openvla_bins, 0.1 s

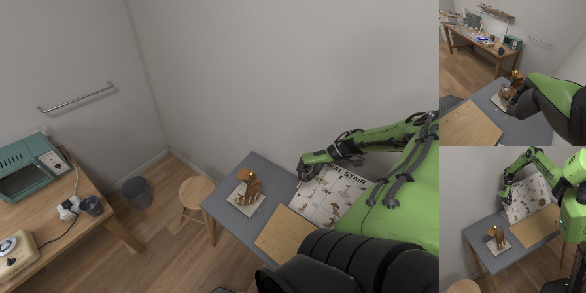R 334 128 705, -14 85 51, -92 -30 25, 0, tips 16 39 125, 16 55 126, 7 44 68, -10 42 60. Base. Head -29 46. Camera 872, 0 -70 -72

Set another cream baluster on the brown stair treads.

128 128 128 128 128 128 0 128 128 128 128 128 128 128 128 128 128 128 128 128 128 137 128 128
